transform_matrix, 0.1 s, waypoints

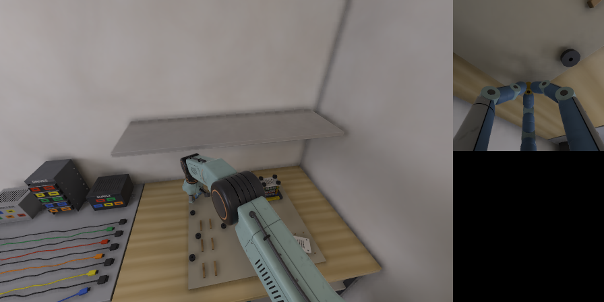R 678 258 40, 18 7 -98, -24 97 2, 8, tips 0 -12 146, 10 6 146, -10 6 146. Base. Camera 56 195 734, 81 -14 -56, -17 -99 0
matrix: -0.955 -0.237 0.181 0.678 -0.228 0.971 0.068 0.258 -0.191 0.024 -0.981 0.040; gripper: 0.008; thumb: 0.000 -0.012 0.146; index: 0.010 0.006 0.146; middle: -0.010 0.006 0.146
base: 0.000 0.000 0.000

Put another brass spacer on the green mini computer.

matrix: -0.954 -0.136 0.266 0.650 -0.116 0.989 0.088 0.229 -0.275 0.053 -0.960 0.071; gripper: 0.000; thumb: 0.000 -0.008 0.144; index: 0.004 0.003 0.143; middle: -0.004 0.002 0.143
base: 0.001 -0.001 0.000
